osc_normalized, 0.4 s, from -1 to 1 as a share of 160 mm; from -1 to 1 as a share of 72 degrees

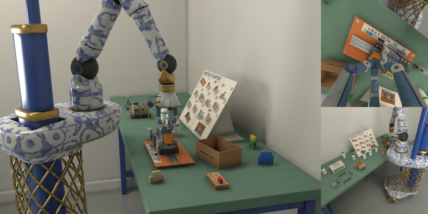R 196 -333 117, 0 0 -100, 58 82 0, 4, tips 0 -10 147, 9 5 147, -9 5 147. Base. Camera -753 -1193 516, 71 67 -24, 68 -73 -2

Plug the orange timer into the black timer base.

[0.000, 0.000, -0.055, 0.000, 0.000, 0.000, 0.94, 0.000, 0.000, 0.000, 0.000, 0.000, 0.000, 0.000, 0.000, 0.000, 0.000, 0.000, 0.000]
